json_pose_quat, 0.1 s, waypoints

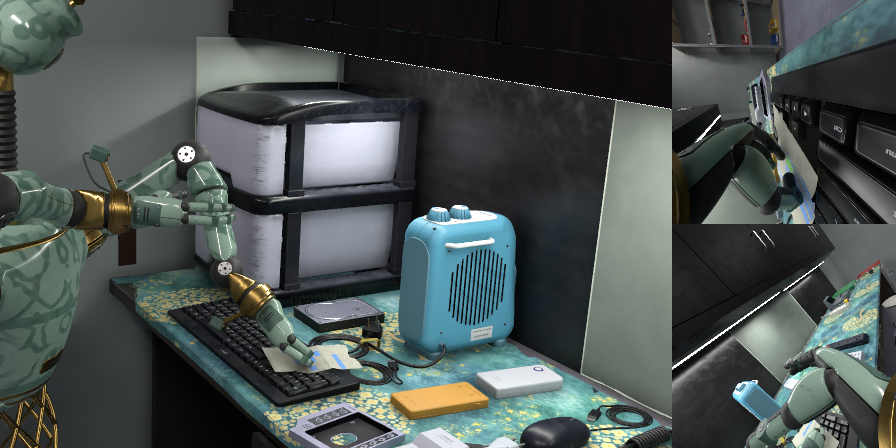R 352 56 302, 41 91 -4, 91 -41 -8, 81, tips 13 -10 103, 18 89 104, 3 90 105. L 495 176 22, 62 38 -69, -54 84 -2, 11, tips 13 -23 89, 15 -55 90, 5 -37 61. Camera 828 -1213 630, -20 95 -25, 97 22 5
{"right": {"position": [0.352, 0.056, 0.302], "rotation": [0.399, -0.618, -0.367, -0.568], "gripper": 0.081, "thumb": [0.013, -0.010, 0.103], "index": [0.018, 0.089, 0.104], "middle": [0.003, 0.090, 0.105]}, "left": {"position": [0.495, 0.176, 0.022], "rotation": [0.379, -0.263, 0.881, 0.102], "gripper": 0.011, "thumb": [0.013, -0.023, 0.089], "index": [0.015, -0.055, 0.090], "middle": [0.005, -0.037, 0.061]}}

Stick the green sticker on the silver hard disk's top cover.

{"right": {"position": [0.352, 0.055, 0.302], "rotation": [0.399, -0.618, -0.367, -0.569]}, "left": {"position": [0.495, 0.176, 0.021], "rotation": [0.379, -0.263, 0.882, 0.102], "gripper": 0.013, "thumb": [0.015, -0.021, 0.090], "index": [0.014, -0.058, 0.092], "middle": [0.006, -0.037, 0.063]}}
